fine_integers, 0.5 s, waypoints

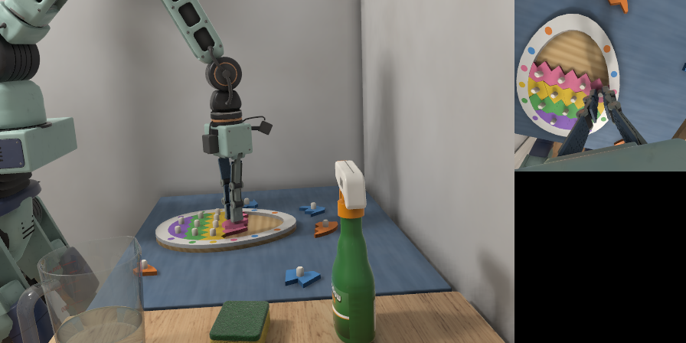R 481 -54 69, 0 0 -100, 52 -86 0, 12. Base. Camera 542 -1089 373, -1 98 -21, 100 -1 -6
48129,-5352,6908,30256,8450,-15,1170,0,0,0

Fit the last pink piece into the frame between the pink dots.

48255,-5441,5240,30228,8578,-17,0,-7,-27,-2
